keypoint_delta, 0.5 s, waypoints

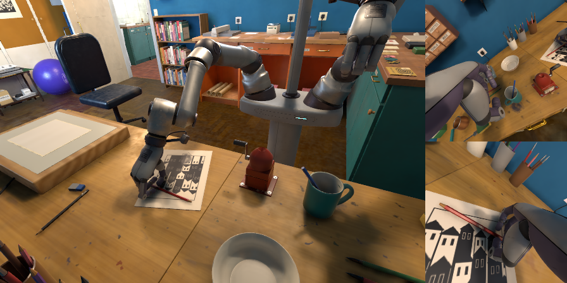R -206 486 466, 3 100 5, -54 6 -84, 0, tips 17 34 113, 25 66 113, 6 36 98, -11 31 88. L 296 161 472, 0 100 0, 46 0 89, 6, tips 17 -31 113, 25 -71 114, 5 -36 98, -11 -30 88. Camera 1240, -3 55 83, 100 5 0

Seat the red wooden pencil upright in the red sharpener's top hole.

R500500500498500496502500504t500502500i500501503m500500501r500500500 L500500500497500496502500504t500500500i500500501m500501499r500500499
